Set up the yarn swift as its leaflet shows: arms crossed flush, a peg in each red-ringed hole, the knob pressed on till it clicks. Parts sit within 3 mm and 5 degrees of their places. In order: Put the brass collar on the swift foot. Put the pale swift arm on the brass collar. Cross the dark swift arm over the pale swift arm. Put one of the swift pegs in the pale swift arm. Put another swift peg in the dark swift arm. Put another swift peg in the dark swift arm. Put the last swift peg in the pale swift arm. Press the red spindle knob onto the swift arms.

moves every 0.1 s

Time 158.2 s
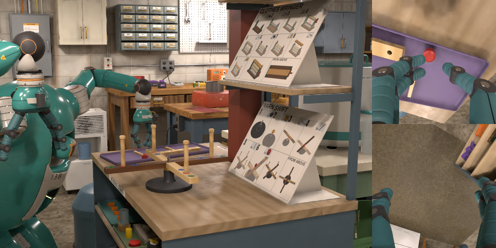C510 R406561517500600500565500576126t500425646i512574647m488574647e341535502 L450602731499600501432500427025t500522645i512479646m488479646e388535771

L500508500
hold
L500500500
hold
L501501500
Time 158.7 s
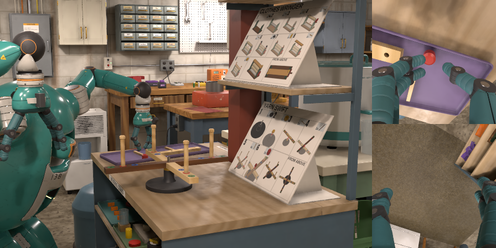C510 R406561517500600500565500576126t500425646i512574647m488574647e341535502 L450605731499600501432500427025t500522645i512479646m488479646e388535771

L502506503
L503512505
L502515504
L501516502
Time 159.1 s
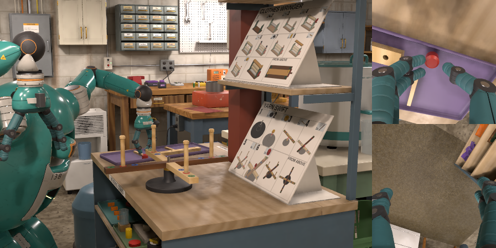C510 R406561517500600500565500576126t500425646i512574647m488574647e341535502 L451609732499600501432500427025t500522645i512479646m488479646e389534771

L500514501e503502500
L500510500e503503500
L500505500
hold
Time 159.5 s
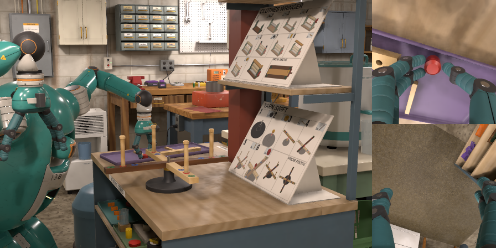C510 R406561517500600500565500576126t500425646i512574647m488574647e341535502 L451614732499600501432500427025t500522645i512479646m488479646e390535771

hold
hold
Lt500496500i500504500m500504500
hold
Lt500496500i500504500m500504500
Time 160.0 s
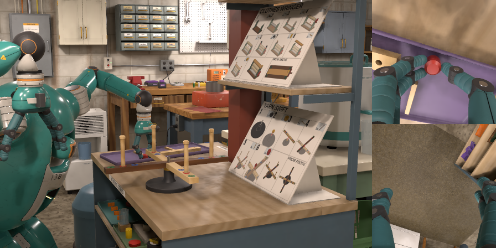C510 R406561517500600500565500576126t500425646i512574647m488574647e341535502 L451614732499600501432500427020t500519645i512481646m488482646e390535771

Lt500501500i500501500m500504500
Lt500499500m500501500
Lt500493498i500504499m500504499
Lt500487495i500509497m500507497
